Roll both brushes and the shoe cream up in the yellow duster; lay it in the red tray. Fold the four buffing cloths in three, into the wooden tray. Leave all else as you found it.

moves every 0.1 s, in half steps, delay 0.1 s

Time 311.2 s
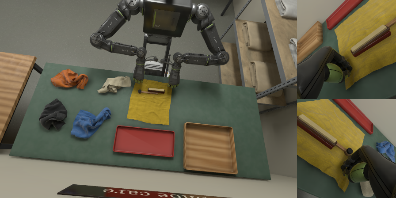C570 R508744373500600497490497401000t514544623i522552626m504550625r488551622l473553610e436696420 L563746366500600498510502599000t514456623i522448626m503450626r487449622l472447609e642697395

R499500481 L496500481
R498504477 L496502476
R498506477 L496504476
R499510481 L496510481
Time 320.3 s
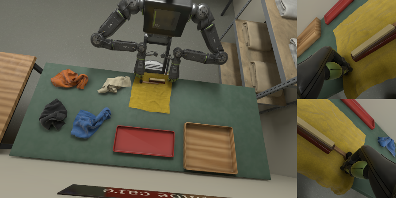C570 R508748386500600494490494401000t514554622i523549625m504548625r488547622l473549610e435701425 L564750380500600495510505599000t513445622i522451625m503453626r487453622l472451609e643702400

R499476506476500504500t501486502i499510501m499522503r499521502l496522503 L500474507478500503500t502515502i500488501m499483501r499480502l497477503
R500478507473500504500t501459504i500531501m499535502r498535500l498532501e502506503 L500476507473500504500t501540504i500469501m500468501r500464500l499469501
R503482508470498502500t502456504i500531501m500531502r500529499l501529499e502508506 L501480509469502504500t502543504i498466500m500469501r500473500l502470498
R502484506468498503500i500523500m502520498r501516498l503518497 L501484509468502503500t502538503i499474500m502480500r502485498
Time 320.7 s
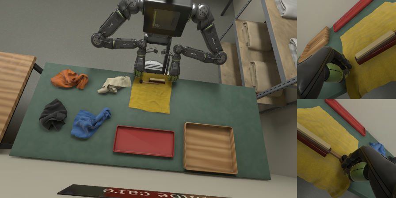C570 R508743387498597474491474404035t515525626i522573627m502578628r486578623l470579612e435702427 L564745380497597475510525596033t515474625i523426627m502426627r486422623l470422611e644704401

R500488507468498503500t500483499i499512499m502508498r502508499l502509498 L500488507468500503500t500518499i498488499m502488499r501492499l502491498
R500488507468498503500t500493499i499506499m501504498r501504499l501504499 L500490507469502504500l501496499e497510507
R500490507468498503500 L501492509469502504500
R503494508468498503500 L502492506469502504500
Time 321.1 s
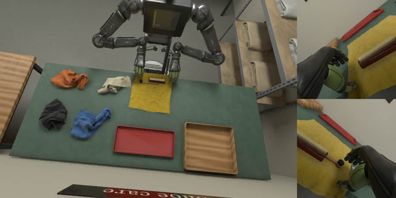C570 R508740387496588452493452413061t515509624i521585626m504585625r488586621l472588610e435706430 L564742381495588453510547587062t515491624i521415626m504414626r487415622l472412609e643707403

R503496508468498503500 L500496507469502504500e502524523
R501498509468498503500 L503498508468500503500e506530533
R502500513468498503500 L502500513467502506500e507532539
R504502519468496503500 L501502519467504506500e510532542
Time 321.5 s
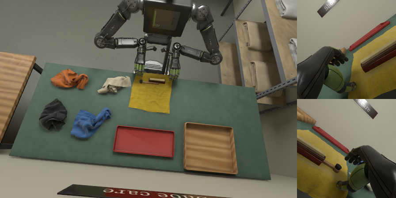C570 R508740388495573432495432427062t515509624i521585626m504586625r488586621l472588610e437710434 L564741382491574433510567573062t515492624i521414626m504414626r487414622l472412609e644713410

R505502528470496502500e503530539 L505504528469502504500e507532546
R506504540468496500500e503536554 L506504537469502504500e507532549
R506508547470496502500e506534551 L506506547469504504500e506530551
R508510550474496501500e508530550 L504510551473504504500e505528553
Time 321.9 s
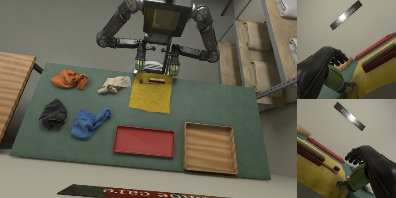C570 R509741395497555417498417445062t515509624i521585626m504586625r488586621l472588610e438717443 L565742389487556418509583555062t515492624i521414626m504414626r487414622l472412609e645720420

R508520550483496500500e507528556 L504522551483504504500e507528559
R507532546490496500500e508524558 L504532548492502503500e507526563
R505538528497498499500e509518538 L503538529e504518551
R503540508 L501540509502502499500e498510526
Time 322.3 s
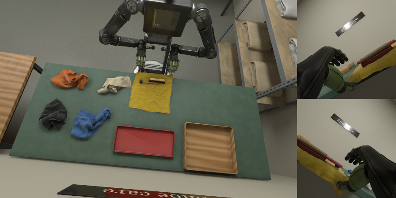C570 R511747405499548412499412452062t515509624i521585626m504586625r488586621l472588610e440722454 L566748399485549414509587548063t515492624i521414626m504414626r487414622l472412609e646725433

R501536494504500499500 L499536496
R499528491 L499526491504500499500
R499514496503500501500 L499512496
L500502500
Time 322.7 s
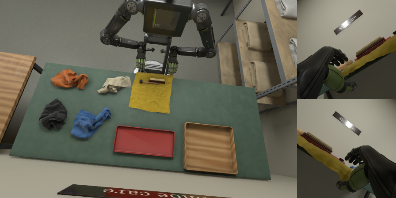C570 R511753403499549413499413451062t515509624i521585626m504586625r488586621l472588610e441724454 L566754398484551415510586550063t515492624i521414626m504414626r487414622l472412609e646726434

hold
hold
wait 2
R499500498 L501500497
hold
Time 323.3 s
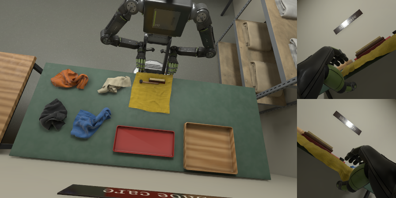C570 R511753404499550413499413450062t515509624i521585626m504586625r488586621l472588610e441724454 L566754398484551415509586550063t515492624i521414626m504414626r487414622l472412609e646726434

R502500499
hold
hold
hold
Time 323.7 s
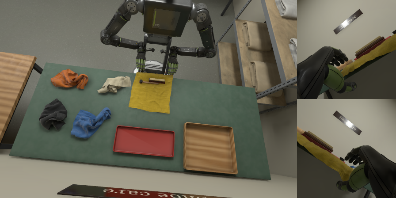C570 R511753403499550413499413450062t515509624i521585626m504586625r488586621l472588610e441724454 L566755398484551415509586550063t515492624i521414626m504414626r487414622l472412609e646726434

R501502487 L498500487
R503506473 L496502473
R504504463 L493500466
R501502463 L493500466
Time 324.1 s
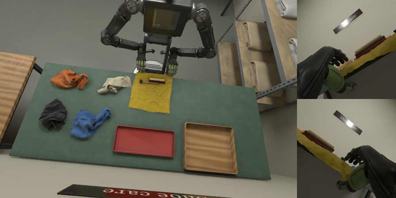C570 R512754398498550413499413450062t515509624i521585626m504586625r488586621l472588610e442724452 L565755393485551415510586550063t515492624i521414626m504414626r487414622l472412609e645726432

R500500468 L496498469
R499498474 L496498473
R500498478 L497498478
R500498483 L499496484
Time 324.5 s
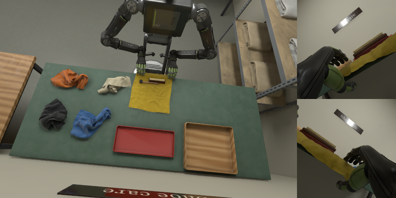C570 R512755392499550413499413450062t515509624i521585626m504586625r488586621l472588610e442724449 L564755387485551415509586550063t515492624i521414626m504414626r487414622l472412609e645725429

R499498491 L499498491
L501498497
hold
hold
hold
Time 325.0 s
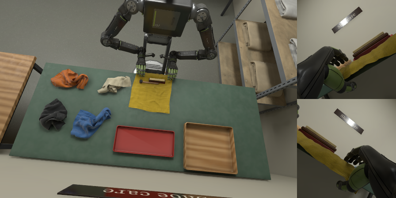C570 R512754391499550413499413450062t515509624i521585626m504586625r488586621l472588610e442723449 L564755386485551415509586550063t515492624i521414626m504414626r487414622l472412609e645725429

hold
hold
L499500503
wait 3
R501498504t500506500i500496500m500495500r500495500l500496500 L502498503t500494500i500504500m500505500r500505500l500506500
R502498506 L502498506
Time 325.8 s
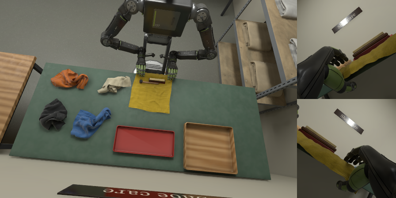C570 R511754391499550413499413450062t515509624i521585626m504586625r488586621l472588610e442723449 L564755386485551415509586550062t515492624i521415626m504414626r487415622l472412609e645725429

R501498509t500506500i500496500m500495500r500495500e499498496 L500498507t500494500i500504500m500505500l500506500
R501498509t500504500i500495500m500495500r500495500l500497499 L499496506t500496500i500505500m500506500r500505499l500506500
R500496507t500504500i500495500m500495500r500495500l500497500 L501496504t500496500i500505500m500506500r500505500l500506500
R500496507i500495500m500495500r500495500l500496500 L502498506t500496500i500505500m500506500r500505500l500506500e499498496
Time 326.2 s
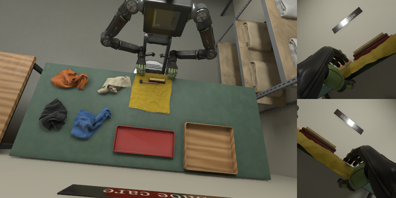C570 R512754393499550413499413450049t515515624i521579626m504579625r488579621l473582609e442723449 L564754387485551415509586550049t515485624i521420626m504421626r487421622l472421609e645725430

R500496507t500504500i500495500m500495500r500495500l500495500 L502498506t500496500i500506500m500506500r500505500l500506500
R503498508t500504500i500495500m500495500r500495500 L499498506t500496500i500506500m500506500r500505500l500506500
R503498508t500504500i500494500m500495500r500495500l500496500 L500498507t500496500i500506500m500506500r500506500l500505500
R500496507t500504500i500494500m500495500r500495500l500495500 L502496506t500496500i500506500m499506500r500505500l500505500
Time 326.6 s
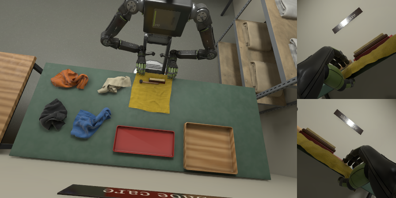C570 R512754394499550413499413450038t515520624i521573626m504573625r488573621l473577609e442724450 L564754388485551415510586550037t515480624i521428626m505429626r487427622l472428609e645725429

R500496507t500504500i500494500m500495500r500495500l500495500 L502496506t500496500i500506500m499506500r500505500l500505500
R501498509t500504500i500494500m500495500r500495500l500496500 L501498504t500495500i500506500m500506500r500505500l500505500
R501498509t500504500i500494500m500495500r500495500l500495500 L501498504t500495500i500506500m500506500r500505500l500505500
R500496507t500504500i500494500m500495500r500495500l500495500 L499498506t500495500i500506500m500506500r500506500l500505500
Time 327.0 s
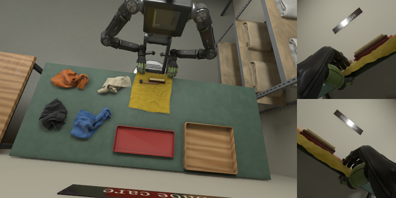C570 R512753396499550413499413450027t515524624i521566626m504566625r488567621l473572609e442724451 L564754390485551415509586550025t515475625i521435626m504436626r487434622l472434609e645725430

R500496507t500505500i500494500m500495500r500495500l500495500 L500498507t500495500i500506500m500506500r500506500l500505500
R500496507t500505500i500494500m500495500r500495500l500495500 L502498506t500495500i500506500m500506500r500506500l500505500
R500498507t500505500i500494500m500495500r500495500l500495500 L501498504t500495500i500506500m500507500r500506500l500505500
R502498506t500505500i500494500m500495500r500495500l500495500 L501498504t500495500i500507500m500507499r500506500l500505500
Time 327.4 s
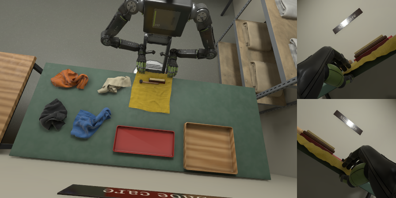C570 R512753397499550413499413450015t515530625i521559626m504560625r488561621l473565609e442724451 L565754391484551415509586550013t515470625i521442626m504442627r487441622l472441609e645725430

R502498506t499505500i500493500m500495500r500495500l500495500 L502500506t500495500i500507500m500509499r500506500l501505500
R502496506t499505500i500493499m500495500r500495500l500495500 L502500506t500494500i500507499m500504498r500506500l501505500
R501496504t500505500i500493498m500495500r500495500l500495500 Lt500494500i500507498r500506500l500505500
Rt500505500i500495498m500495500r500495500l500495500 Lt500494500r500506500l500505500
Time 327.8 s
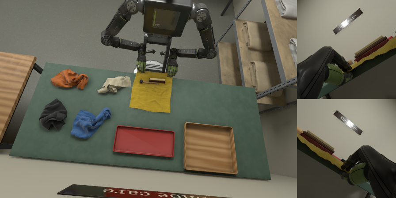C570 R512753399499550413499413450002t515535625i521551626m504554625r488555622l473559609e442724452 L565753392485551415510586550002t515464625i521449626m503445627r487448622l473447609e645725431

R501500502t500506500m500495500r500495500l500495500 Lt500493500
Rt500507500m500494500r500495500l500495500 L500500500t500491499
Rt500509499r500496500l500494500 Lt501488496i499506498m501504498
Rt501512496i500497499m500496498 Lt503473488i498514494m501508496
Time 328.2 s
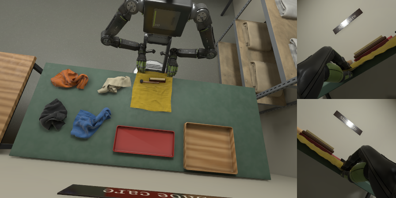C570 R512753399499550413499413450000t515537626i521550625m504550627r488549622l473553609e442724452 L565753392485551415510586550000t515462626i521449626m503446626r487453622l472451609e645725431

Rt503527488i499488495m501493495 Lt505461478i497523489m501512494
Rt505540478i498480490m501489493 Lt506458476i498525488m501512494
Rt505542476i497477489m501488493 Lt507459476
hold
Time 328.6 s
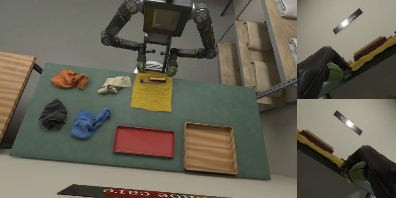C570 R512753399499550413499413450000t516542624i522551626m506549626r488547622l473549609e442724452 L565753392485551415510586550000t515459625i521449626m504449625r487453622l472451609e645725431

hold
Rt505538477
hold
L499500498
Ri497476488
hold
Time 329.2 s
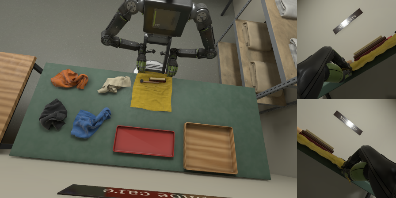C570 R512753399499550413499413450000t515543624i521551626m505549626r488547622l473549609e442724452 L565753392485551415510586550000t515459625i522449626m504449625r487453622l472451609e645725431

hold
R499486498 L501488497
R499474496 L499476496
R499466491 L499468491
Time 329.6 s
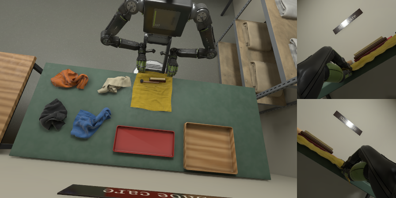C570 R512750399499550413499413450000t515543624i522550626m505549626r488547622l473549609e441723452 L564751391485551415509586550000t515459625i522449626m504449625r487453622l472451609e646725431

R498462487 L499464488
R499462481503500501500 L500464486503500501500
R498464477507500500500e489486481 L499466481504500499500e506488481
R497468471512502499500 L497470475510500498500
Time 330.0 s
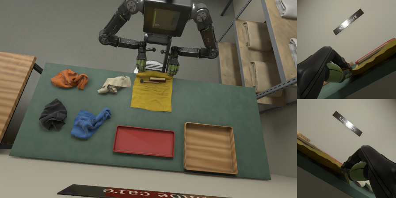C570 R512742395499552415499415448000t515544624i522550626m505549626r488547622l473549609e439720449 L564744388485553416510585552000t515459625i522449626m504449625r487453622l472451609e648722428

R495472465516502499500 L497474468518498497500
R494474463519502499500 L498476465519498496500
R495480465522502500500 L496480466521498495500
R497486468523502498500 L497486471522500497500
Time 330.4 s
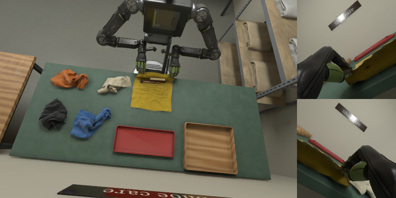C570 R511737387498564423498423436000t515544624i522551626m505549626r488547622l473549609e437717445 L564739381488565425511576564000t515459625i522449626m504449625r487453622l472451609e648719424

R496492473523502498500 L498492477522500497500
R496494476524502500500e496482473 L498494480524498496500
R497496478524502500500 L497496482524498496500
R498496480523500498500 L499496484522500497500
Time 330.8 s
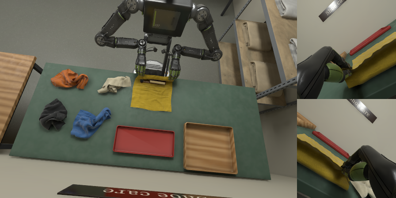C570 R510737382497577436497436423000t515544624i522551626m505549626r488547622l473549609e436714440 L563739376490578438512563577000t515459625i522449626m504449625r487453622l472451609e648717419

R499498484523500498500 L499498484524500496500e496486473
R498498487523502498500 L500496486524498496500e492486471
R498498490523502498500 L500498490522498497500e492488478
R498498494520502501500 L499500496519500496500
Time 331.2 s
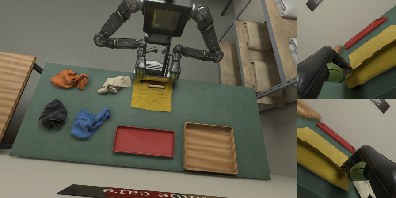C570 R510737379498587451496451413000t515544624i522551626m505549626r488547622l473549609e436711435 L563739373493588452513548587000t515459625i522449626m504449625r487453622l472451609e647714414

R501498497514500500500 L499500498515500497500
R500498500509500499500
L501498502503500501500
hold
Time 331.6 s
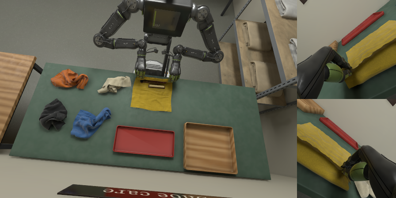C570 R510737378498591458495458409000t515545624i522551626m505549626r488547622l473549609e436710434 L563740373494591459514541590000t515459625i522449626m504449625r487453622l472451609e646713413

hold
L501498502
hold
L502498503
R499498503
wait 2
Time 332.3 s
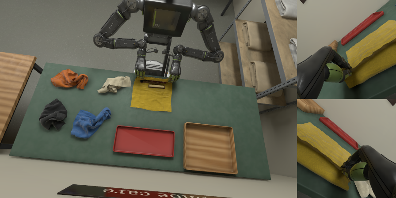C570 R510737379498591458495458410000t515545624i522551626m505549626r488547622l473549609e436710434 L563739373494591459514541590000t515459625i522449626m504449625r487453622l472451609e646713413

hold
R498500494507500500500 L500498493506498498500
R497498485514502500500 L499496484513498498500
R498498480517502500500 L498496480518500497500
R498498480519502499500 L498498477519500496500
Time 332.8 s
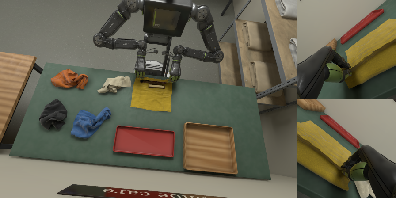C570 R509737376498593464495464407000t515545624i522551626m505549626r488547622l473549609e437708431 L563739371495594465513535593000t515458625i522449626m504449625r487453622l472451609e645712410

R498500480520502498500 L498500477519500496500
R498500480520500498500e505482475 L497500478519498496500
R497500478520500501500e503480473 L497500478519498496500
R497500478519502499500 L497500478520500498500
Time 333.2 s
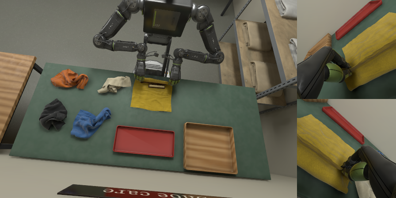C570 R509738372499598479494479402000t515545624i522551626m505549626r488547622l473549609e438705426 L562740366498598480513520597000t515458624i522448626m504449625r487453622l472451609e642710405

R498500477520502498500 L498500477520498498500
R500502478520502498500 L500502478519498496500
R498502477520502498500 L498504477519498496500
R497504478520502498500 L498504477519498499500
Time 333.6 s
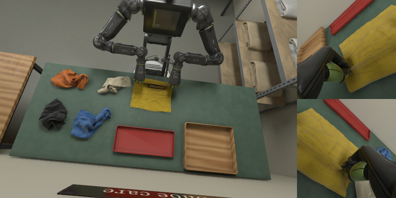C570 R509739367500600495492495400000t515545623i522551626m505549626r488547622l473549609e440703421 L562741361500600496512504599000t515458624i522448626m504449625r487453622l472451609e639707401

R497504478519504499500 L498504477519498499500e484488480
R497504478519504499500 L497504478518498497500e482488478
R497504482516502499500 L497504482515498497500
R498502487512502499500 L501504487513498498500
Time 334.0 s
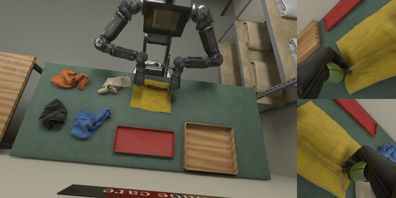C570 R508740362501599510490510401000t515545623i522551626m505549626r488547622l473549609e443702417 L561743356501599511510489599000t515458624i522448626m504449625r487453622l472451609e636705397

R498502494 L501502494
R500498500500500500500
hold
hold
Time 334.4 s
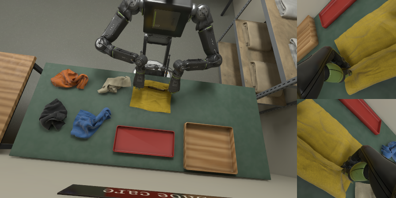C570 R508741361501599514490514402000t515545623i522551626m505549626r488547622l473549609e444701416 L561743355502599515510485598000t515458624i522448626m504449625r487453622l472451609e635705396

hold
R497502492504500499500 L500500493504500499500
R497504482509500499500 L498502487509500499500
R498504480512500499500 L497504482510500498500
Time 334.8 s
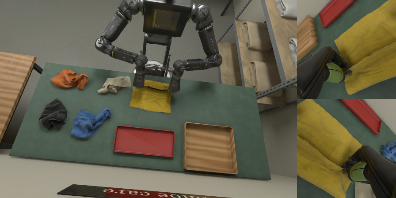C570 R508741360502599516490516402000t515545623i522551626m505549626r488547622l473549609e445701415 L561743354502598517510483598000t515458624i522448626m504449625r487453622l472451609e634705395

R496508481512500499500 L500508483512500499500
R497512482513500498500 L500510486513500498500
R497514485513500498500 L499512488513500498500
R496512491512500499500 L500512493512500499500
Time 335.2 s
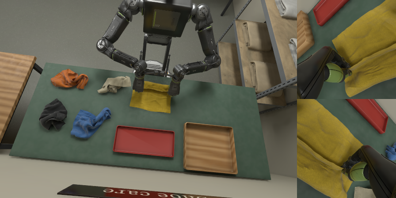C570 R507744355503597526490526404000t515545623i522551626m505549626r488547622l473549609e448701412 L561746350503596527509473596000t515458624i522448626m504449625r487453622l472451609e630704393

R497510495507500500500e506494491 L501510497507500500500
R499504498503500501500
L501500502
R499498503
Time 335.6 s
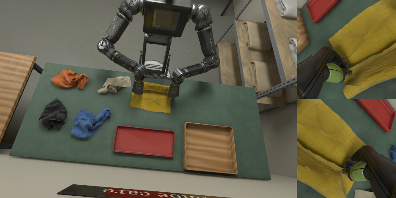C570 R507746354503595531490531405000t515545623i522551626m505549626r488547622l473549609e448700411 L561748350503595531509468594000t515458624i522448626m504449625r487453622l472451609e630705393

hold
Rt506536479i496477489 Lt505461477
R500498500t504524487i497486493m500494495r499505501l499505500 L502498499t503473486i498515493m500505497r500495500l499495501
R499496498t501500498i499502499m499508499r500510500l498511501 L501496497t501497496i499497499m500493499r500487500l499489501
R498496497t501482501i500510499m499514500r499522502l499519501 L501494497t499515500i499487499m500488499r499480500l499483500
